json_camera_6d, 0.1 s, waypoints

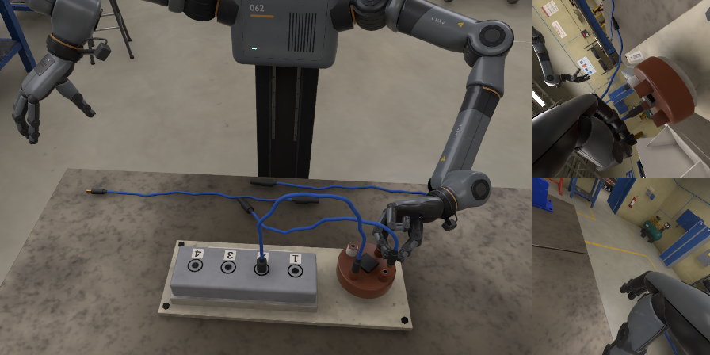R -409 -108 858, 0 70 71, -78 44 -44, 96, tips 17 -13 122, 29 106 123, 6 107 125, -18 107 121. L 244 144 831, -40 74 -54, 91 30 -28, 9, tips 17 -32 123, 24 -57 125, 6 -58 124, -14 -43 56. Base. Camera 856, 0 -71 -71
{"right": {"position": [-0.409, -0.108, 0.858], "rotation": [0.624, 0.556, -0.548, -0.781, 0.442, -0.441], "gripper": 0.096, "thumb": [0.017, -0.013, 0.122], "index": [0.029, 0.106, 0.123], "middle": [0.006, 0.107, 0.125], "ring": [-0.018, 0.107, 0.121]}, "left": {"position": [0.244, 0.144, 0.831], "rotation": [0.041, 0.607, 0.794, 0.914, 0.298, -0.276], "gripper": 0.009, "thumb": [0.017, -0.032, 0.123], "index": [0.024, -0.057, 0.125], "middle": [0.006, -0.058, 0.124], "ring": [-0.014, -0.043, 0.056]}, "base": [0.000, 0.000, 0.000]}

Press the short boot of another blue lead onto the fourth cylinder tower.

{"right": {"position": [-0.409, -0.108, 0.858], "rotation": [0.624, 0.556, -0.548, -0.781, 0.442, -0.441], "gripper": 0.096, "thumb": [0.017, -0.013, 0.122], "index": [0.029, 0.106, 0.124], "middle": [0.006, 0.107, 0.125], "ring": [-0.018, 0.107, 0.121]}, "left": {"position": [0.242, 0.152, 0.840], "rotation": [0.027, 0.584, 0.811, 0.913, 0.315, -0.257], "gripper": 0.000, "thumb": [0.023, -0.069, 0.105], "index": [0.022, -0.034, 0.114], "middle": [0.006, -0.040, 0.114], "ring": [-0.014, -0.043, 0.056]}, "base": [0.000, 0.000, -0.001]}
